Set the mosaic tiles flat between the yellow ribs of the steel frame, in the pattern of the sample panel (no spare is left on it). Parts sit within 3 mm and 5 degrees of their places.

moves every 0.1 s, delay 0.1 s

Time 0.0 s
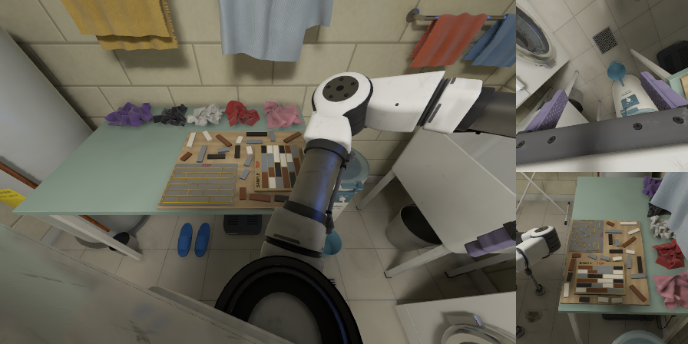C549 R607579269499600500405499532110e538538323

hold
B501501506
B505504520
B509507537
B512510550
B513511556
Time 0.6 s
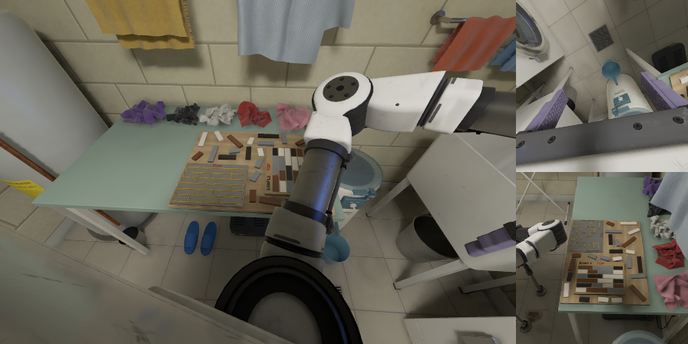C549 R607579269499600500405499532110e541538321

B513511554
B511509545
B507506530
hold
hold
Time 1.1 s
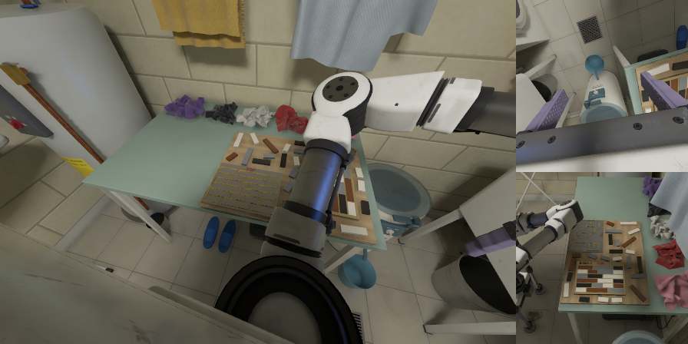C549 R607579269499600499405500532110e539538322

hold
hold
hold
hold
R499501502500500500460
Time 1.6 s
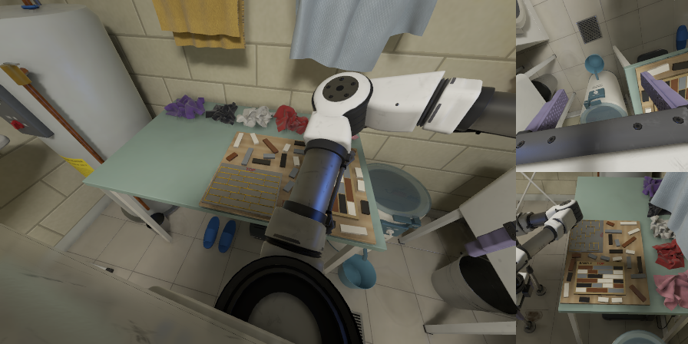C549 R607579269499600500405499532110e538538323

R492504511500500500460
R485508521500499500460
R478513532
R473516539500499500460
R471516542500499500460
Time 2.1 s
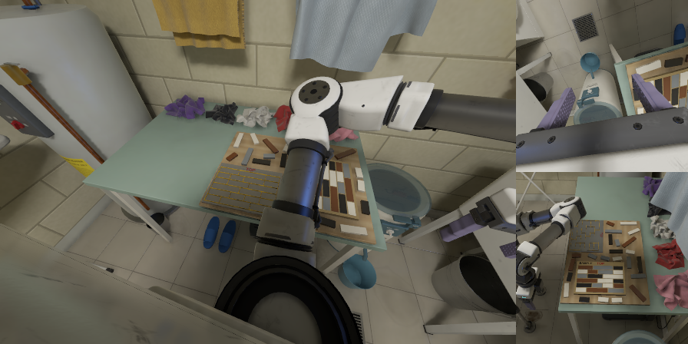C549 R598584282500600499405500530071e524544330

R470516541500499500461
R471517542
R471517542500499501500e453508504
R470517542501498501500e452499498
R470516541e454505497
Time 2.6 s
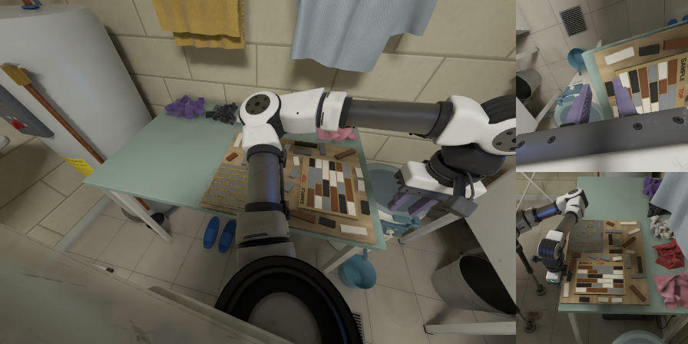C549 R582594305500600499404500528032e498551334

R471516541500499500500
R471516542500499500500
R470516542
R470516542500499501500
R471516542500498501500
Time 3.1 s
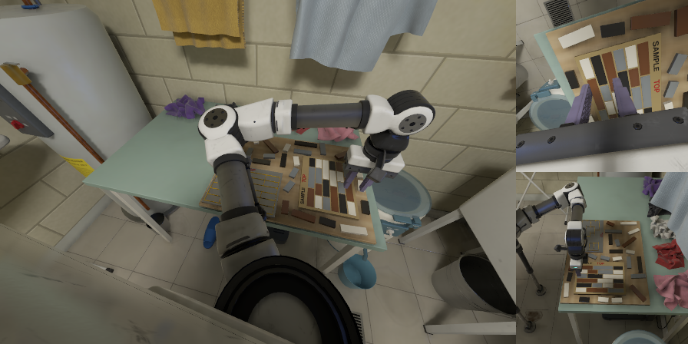C549 R567602325500600499404500527032e481558332

R471516542501498500500
R471516542
R470517542501499500500
R470516542
R471516541500499500500
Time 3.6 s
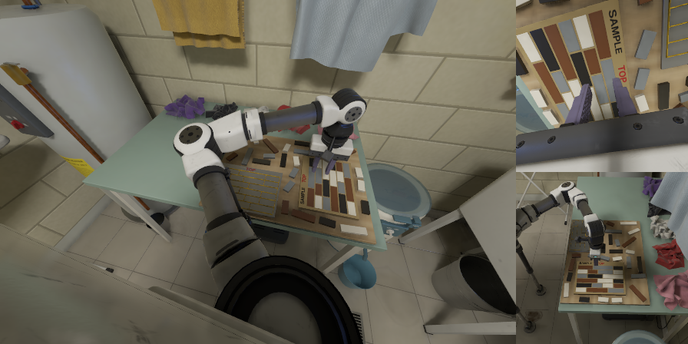C549 R549612351500600499403500524032e464567327

R471516541500498500500
R471516542
R471515542501499500500
R471513541
R475513534501499501500
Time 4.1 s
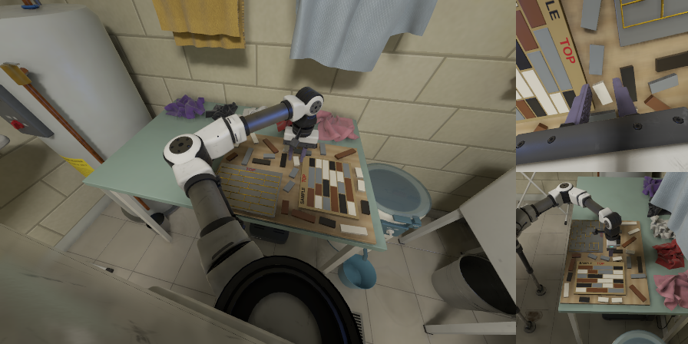C549 R533620373501600499403501522032e458572325

R481512526
R490507515501499500500
hold
hold
R501500499500500500500
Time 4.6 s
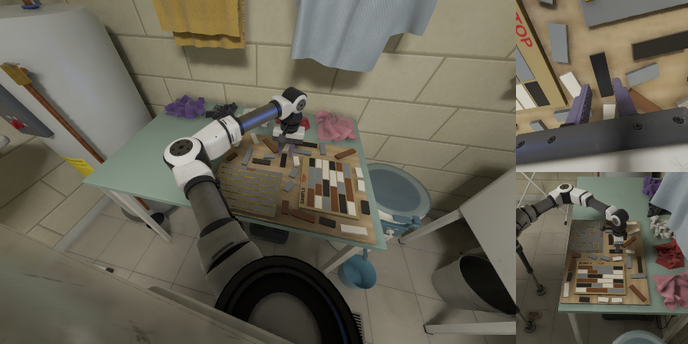C549 R528623380500600500402500521032e458573324

hold
hold
hold
R501499500
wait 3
R498505498
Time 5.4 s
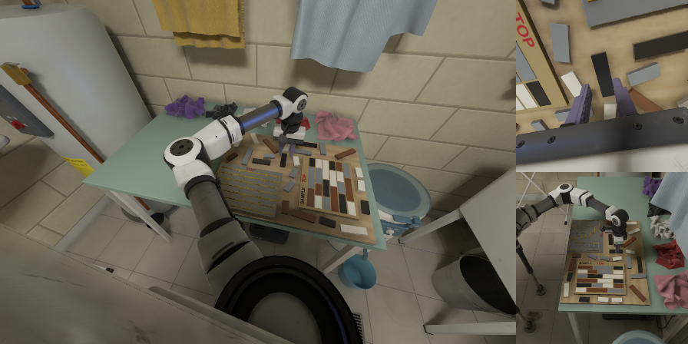C549 R529623380500600500402500521032e458573325

R496509497
R496510498499499500500
R498509500
R500509500500500500500
R501509500
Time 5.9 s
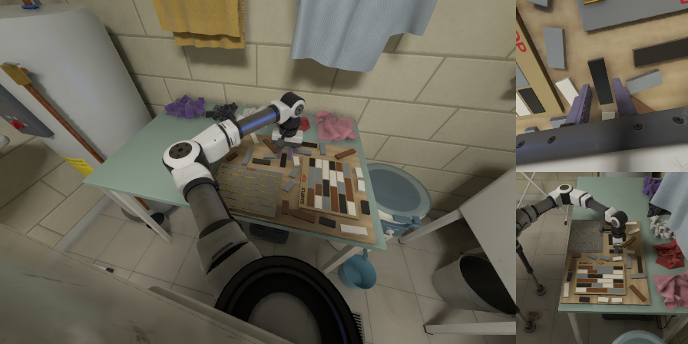C549 R527628379500600499402501520032e457576324

R500507500
R500504500
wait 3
R500500500500500500468
hold
hold
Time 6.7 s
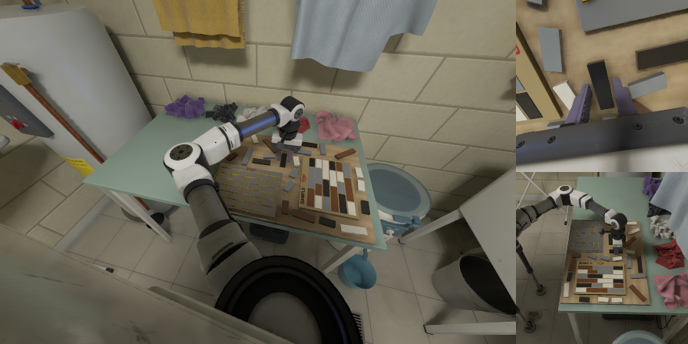C549 R527630379500600499402501520032e457577324

hold
hold
hold
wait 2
R500489500
R499479499500499500500
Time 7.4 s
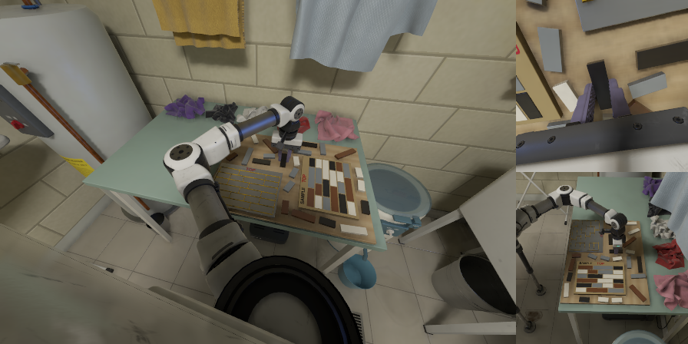C549 R527629379500600499402501520022e457576324

R495480496500493500500
R490488493500487500500
R484492490500483500500
R481494487500482500500
R480495485500482500500
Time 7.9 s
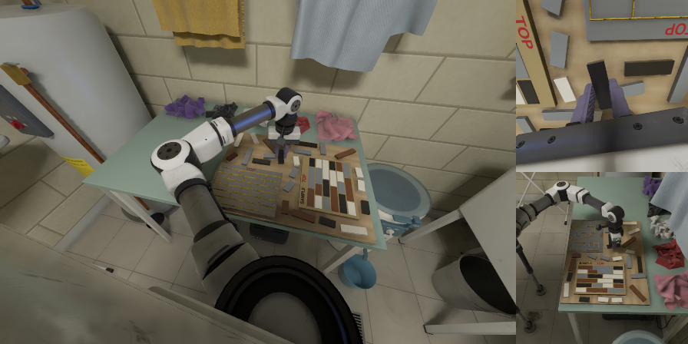C549 R522622376500600500400500500022e453572321

R480496485499481500500e483502486
R479497485499481500500
R479498486500481500500
R479498486500481500500
R480500486499482500500
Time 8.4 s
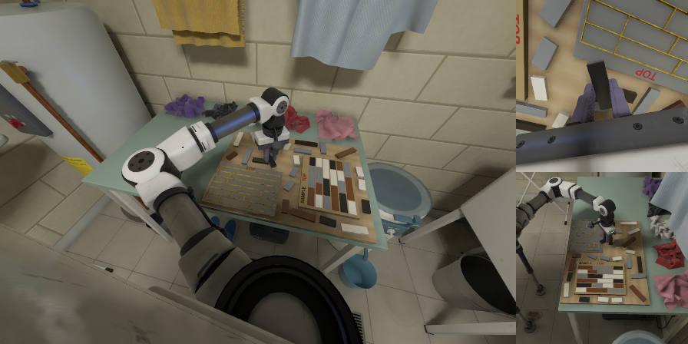C549 R511619368500600500406500465022e443571312

R480500486499482500500
R480500485500481500500
R479500485500481500500
R479501486500482500500
R480501486499482500500
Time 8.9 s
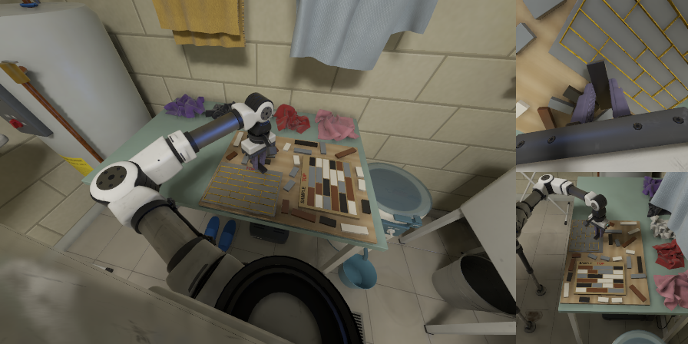C549 R500619360500600500425500434022e434571302

R480501486499481500500
R480502486500481500500
R479503486500482500500
R479503486500482500500e488504478
R480503486499481500500e489506479
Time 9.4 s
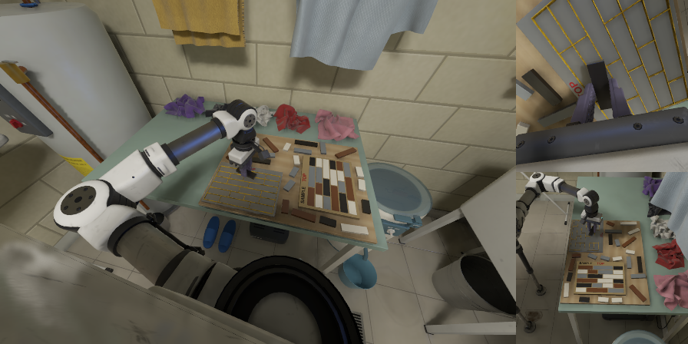C549 R488620352501600500452500412022e426571290

R483504488499482500500
R488505490500485500500
R493503495500491501500
hold
R500500500500500500500
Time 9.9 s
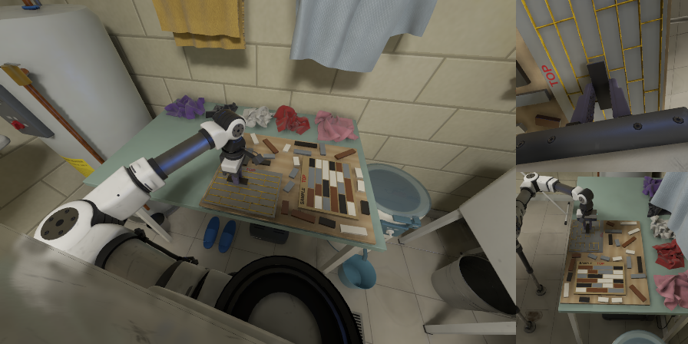C549 R482623347500600499476499403022e422575282

hold
R500500500
R500505500
R500510500
R500511500
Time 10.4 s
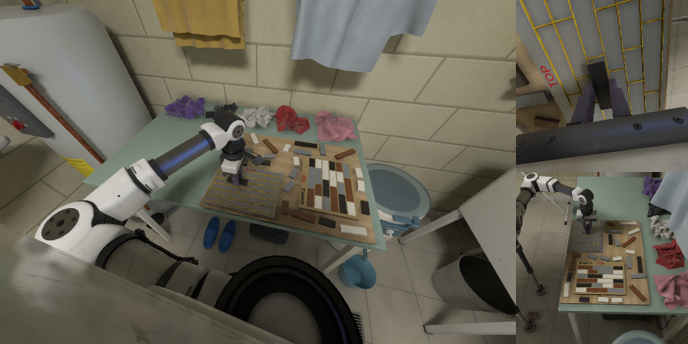C549 R482625347500600499476499403022e422576281

R500509500
R500506500
R500504500500500500510
hold
hold
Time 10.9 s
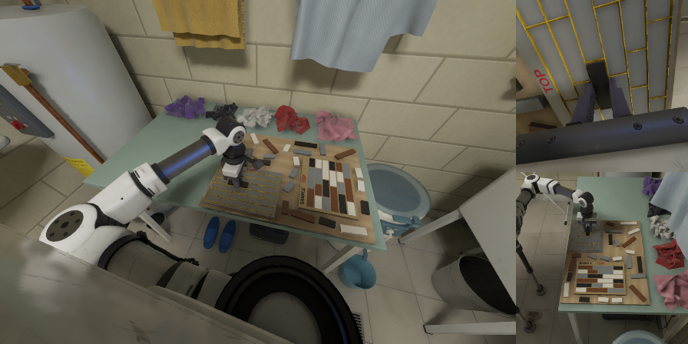C549 R482629347500600499476499403022e422577281

hold
hold
hold
R500492500
R502485499
R512485494
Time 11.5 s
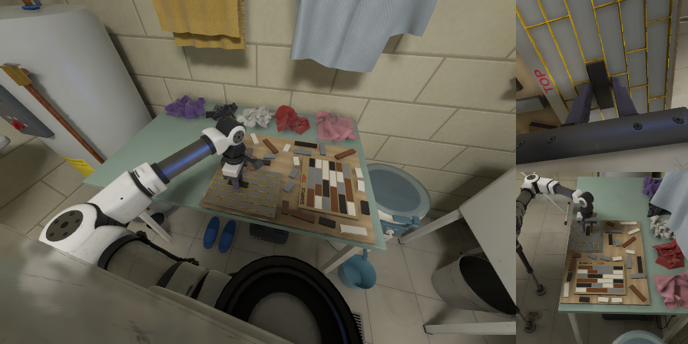C549 R482626347500600499476499403032e422576281

R524488488500501500500
R535491483500502500500
R544493478500502500500
R547496476500502500500
R547497476500502499500
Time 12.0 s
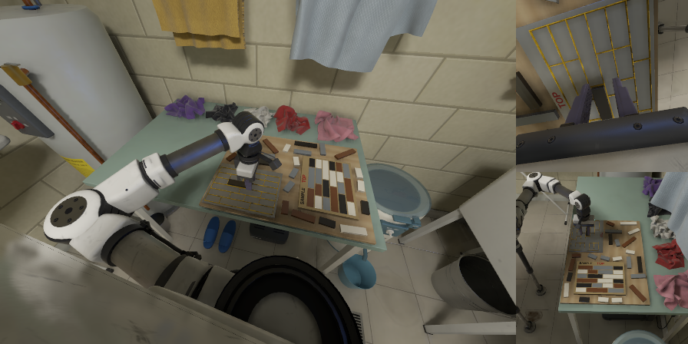C549 R496621340500600500474500403032e424572287

R547498476500502499500
R547499476500502500500
R547500476499502500500
R547501477499502499500e530498536
R546502477500502499500e534499536
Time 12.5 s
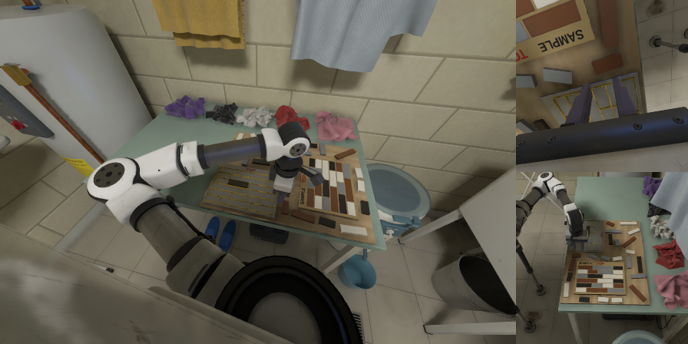C549 R525620326500600499470499405032e439568308

R546503476500503500500
R547504476
R546505477500502499500
R539507480500502499500
R529508485500502499500
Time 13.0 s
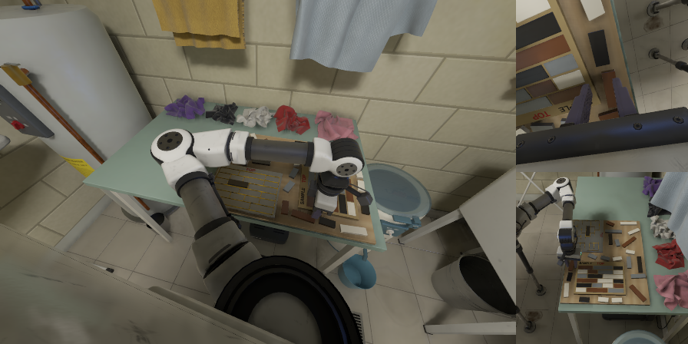C549 R547622314500600500467500406032e458566324

R516505492
R505501497
hold
hold
hold
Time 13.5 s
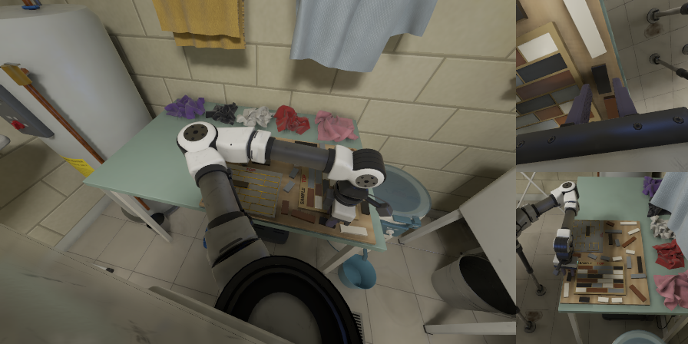C549 R555624310500600500465500406032e467566329

hold
R500500501
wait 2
R499500500
hold
R500500500
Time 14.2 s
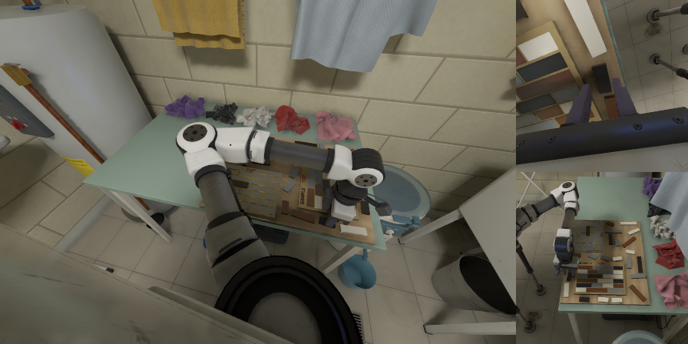C549 R555624310500600500465500406032e467566328

R500505500
R500513500
R500515499
R500512499
R500507500
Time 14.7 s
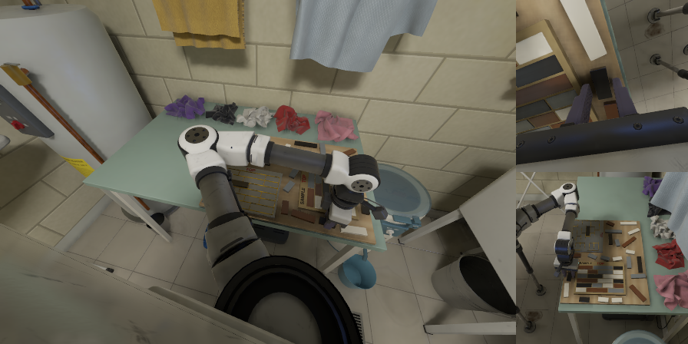C549 R555629310500600500465500406032e467568329

hold
hold
hold
R500500500500499501468
hold
R500500500500500500500
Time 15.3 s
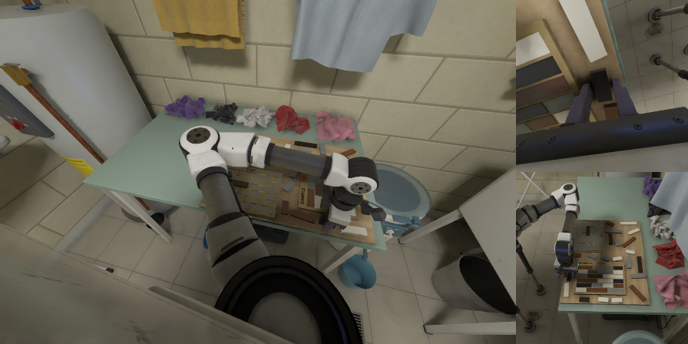C549 R555630310500600500466500406028e467568329

hold
hold
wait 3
R500489500
R499479501
R491480510500499500500
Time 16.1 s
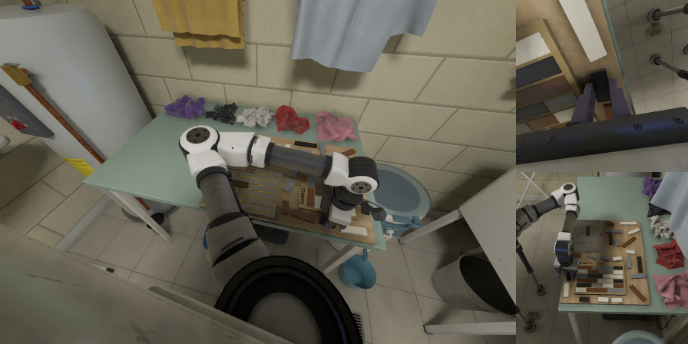C549 R555628310500600500465500406022e467567329

R481486520499498500500
R472490530499497500500
R466493536e465506478
R464495538501498500500
R463497538501497501500
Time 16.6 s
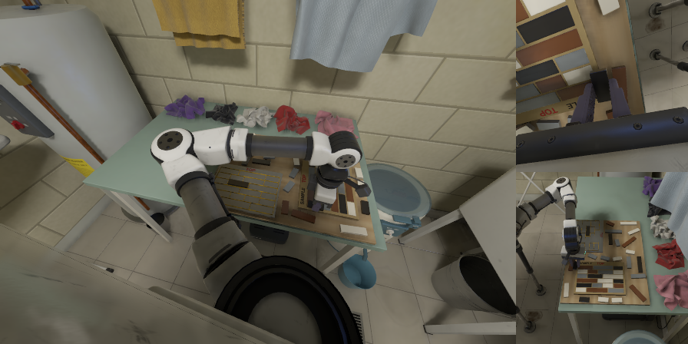C549 R544620322500600499468499405022e454566321

R464499539500497501500
R464501539500497500500
R463503539501497500500
R464504538501497501500
R470506532
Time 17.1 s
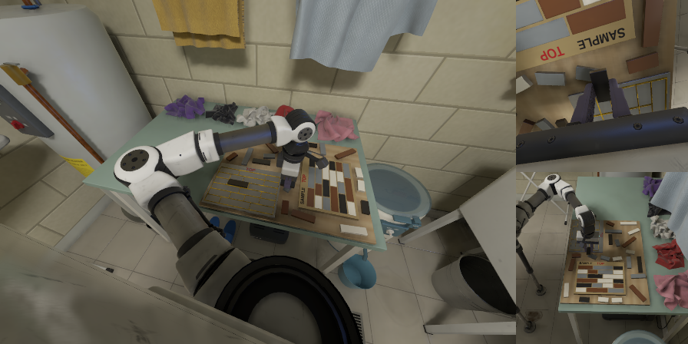C549 R524620343501600499474499404022e440569310

R477507524500498500500
R487504513
hold
hold
R501500500
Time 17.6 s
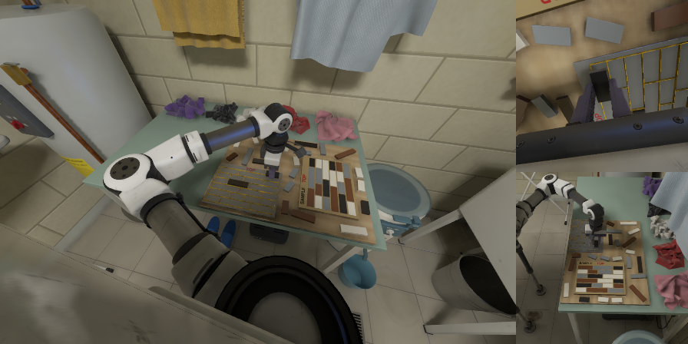C549 R514623354500600499476499403022e437570307

hold
hold
R500505500
R500511500
R500512500
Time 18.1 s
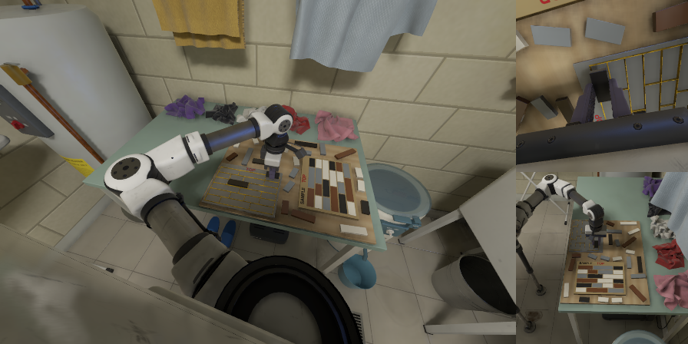C549 R514625354500600499476499403022e437571307

R500509500
R500506500
R500504500500500500510
hold
hold
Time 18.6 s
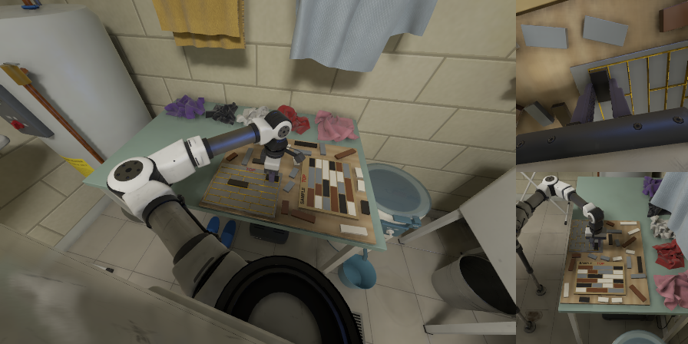C549 R514628354500600499476499403022e437573307

hold
hold
hold
R500492500
R501485500500499500500
R502487499501494500500
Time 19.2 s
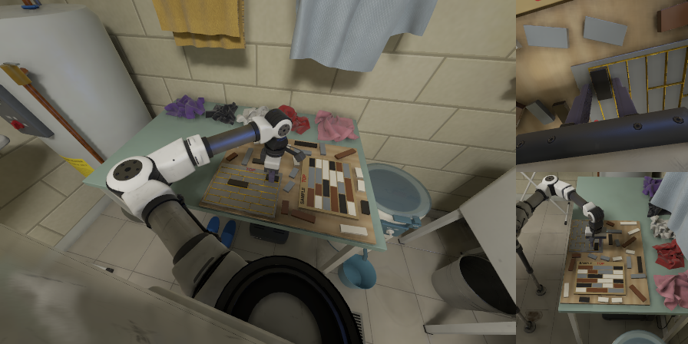C549 R514626354500600499477499403032e437572307

R504493497500488500500e502499502
R507495496500484500500
R508496496500483500500
R508497495500483500500
R509498495500483500500
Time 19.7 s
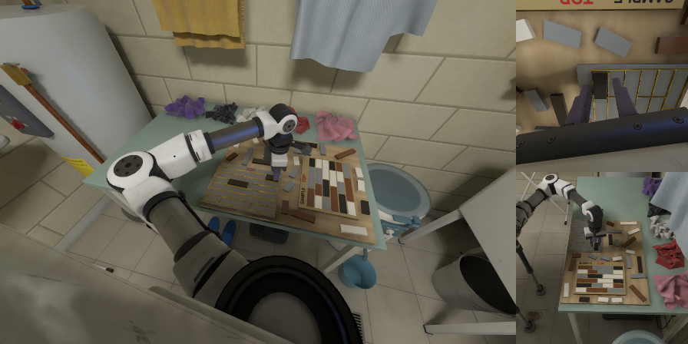C549 R517622352500600499502499400032e439570308

R509499495500483500500
R509499495500483500500
R509500495500483500500
R508500495500483500500
R508500495500483500500
